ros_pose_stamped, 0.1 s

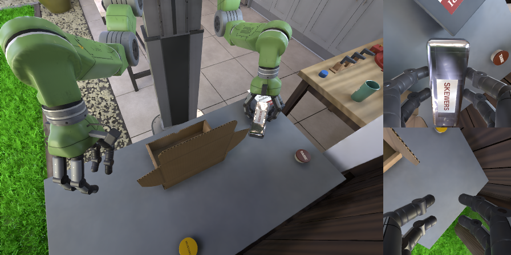R 520 -340 1059, 40 -13 -91, 78 -47 41, 34, tips 18 -25 147, 18 25 147, -18 25 147, -18 -25 147. L 407 193 934, 34 2 -94, 62 75 24, 47, tips 18 31 146, 18 -32 146, -18 -31 146, -18 31 146. Base. Camera 695 -179 1449, -50 18 -85, 31 95 2
right_pose: {position: {x: 0.5205, y: -0.3403, z: 1.0587}, orientation: {x: 0.846, y: 0.488, z: 0.145, w: 0.160}}
right_gripper: {position: 0.0339}
right_thumb: {thumb_x: 0.0184, thumb_y: -0.0251, thumb_z: 0.1467}
right_index: {index_x: 0.0184, index_y: 0.0248, index_z: 0.1467}
right_middle: {middle_x: -0.0184, middle_y: 0.0248, middle_z: 0.1467}
right_ring: {ring_x: -0.0184, ring_y: -0.0246, ring_z: 0.1469}
left_pose: {position: {x: 0.4074, y: 0.1925, z: 0.9340}, orientation: {x: 0.347, y: 0.922, z: 0.072, w: 0.157}}
left_gripper: {position: 0.0470}
left_thumb: {thumb_x: 0.0184, thumb_y: 0.0314, thumb_z: 0.1462}
left_index: {index_x: 0.0184, index_y: -0.0316, index_z: 0.1461}
left_middle: {middle_x: -0.0184, middle_y: -0.0313, middle_z: 0.1461}
left_ring: {ring_x: -0.0184, ring_y: 0.0315, ring_z: 0.1461}
base: {forward: 0.0000, left: 0.0000, turn_left: 0.000}

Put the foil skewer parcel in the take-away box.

right_pose: {position: {x: 0.5207, y: -0.3403, z: 1.0586}, orientation: {x: 0.845, y: 0.488, z: 0.146, w: 0.160}}
right_gripper: {position: 0.0345}
right_thumb: {thumb_x: 0.0184, thumb_y: -0.0255, thumb_z: 0.1470}
right_index: {index_x: 0.0184, index_y: 0.0253, index_z: 0.1470}
right_middle: {middle_x: -0.0184, middle_y: 0.0253, middle_z: 0.1470}
right_ring: {ring_x: -0.0184, ring_y: -0.0249, ring_z: 0.1470}
left_pose: {position: {x: 0.3727, y: 0.1563, z: 0.9413}, orientation: {x: 0.444, y: 0.883, z: 0.073, w: 0.137}}
left_gripper: {position: 0.0323}
left_thumb: {thumb_x: 0.0184, thumb_y: 0.0223, thumb_z: 0.1443}
left_index: {index_x: 0.0184, index_y: -0.0190, index_z: 0.1435}
left_middle: {middle_x: -0.0184, middle_y: -0.0177, middle_z: 0.1426}
left_ring: {ring_x: -0.0184, ring_y: 0.0179, ring_z: 0.1428}
